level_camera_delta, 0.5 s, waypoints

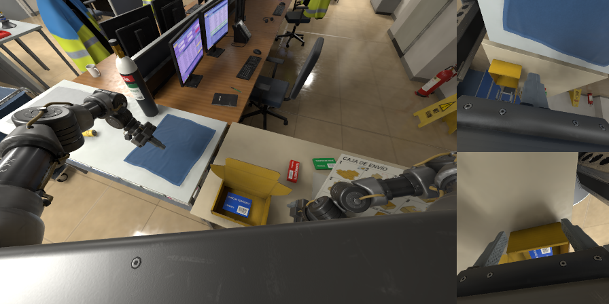R 254 702 117, -24 97 8, -33 -1 -94, 96. L -322 618 427, 61 77 -18, 28 0 96, 0. Base. Head -4 57. Camera 812, 0 84 54, 100 0 0

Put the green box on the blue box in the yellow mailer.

R571503594499500494500 L499501500 B500500500
